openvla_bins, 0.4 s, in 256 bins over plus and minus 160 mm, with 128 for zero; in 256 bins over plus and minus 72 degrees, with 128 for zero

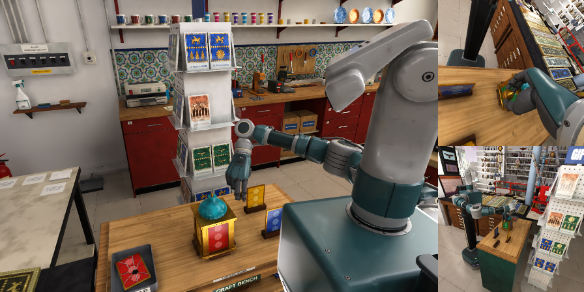R 81 167 878, 2 92 40, -30 38 -87, 20, tips 15 29 124, 24 65 125, 6 63 125, -10 41 56, -22 41 51. Base. Camera 1482, -2 -92 -40

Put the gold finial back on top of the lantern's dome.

95 102 99 128 102 117 13 128 128 128 128 128 128 128 128 128 128 128 128 128 128 128 128 128 128
